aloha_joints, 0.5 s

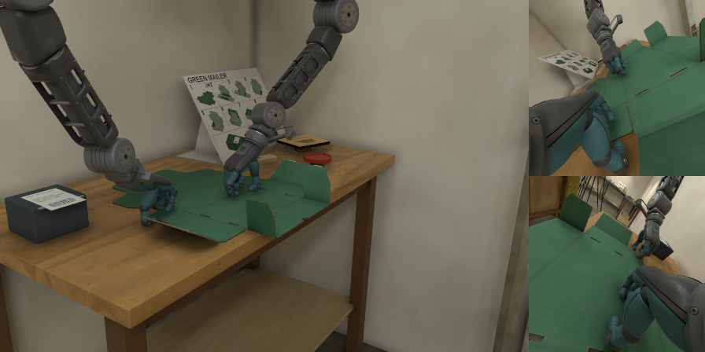R joints -12 34 -71 84 13 -12 -17, 54 -67 -2, 0 0 -100, 18 98 0, 24, tips 16 19 106, 17 73 106, 6 44 74, -10 40 66. L joints 4 47 -88 80 15 12 -4, 105 171 -1, 3 -14 -99, -19 97 -14, 24, tips 16 -20 106, 16 -75 108, 6 -44 74, -10 -40 66. Torso joints 736. Base. Camera -665 870 419, 55 -78 -30, -82 -57 1
[0.073, 0.828, -1.537, 1.398, 0.269, 0.210, -0.075, 0.25, 0.016, -0.020, 0.106, 0.016, -0.075, 0.108, 0.006, -0.044, 0.074, -0.010, -0.040, 0.066, -0.214, 0.596, -1.235, 1.474, 0.219, -0.212, -0.301, 0.25, 0.016, 0.019, 0.106, 0.017, 0.073, 0.106, 0.006, 0.044, 0.074, -0.010, 0.040, 0.066, 0.736, 0.000, 0.000, 0.000]

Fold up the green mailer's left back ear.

[0.040, 0.798, -1.498, 1.408, 0.273, 0.179, -0.099, 0.26, 0.018, -0.018, 0.107, 0.016, -0.075, 0.108, 0.007, -0.044, 0.074, -0.010, -0.040, 0.066, -0.204, 0.584, -1.245, 1.436, 0.225, -0.193, -0.303, 0.29, 0.017, 0.018, 0.107, 0.015, 0.080, 0.111, 0.006, 0.044, 0.074, -0.010, 0.040, 0.066, 0.735, 0.000, 0.000, 0.000]
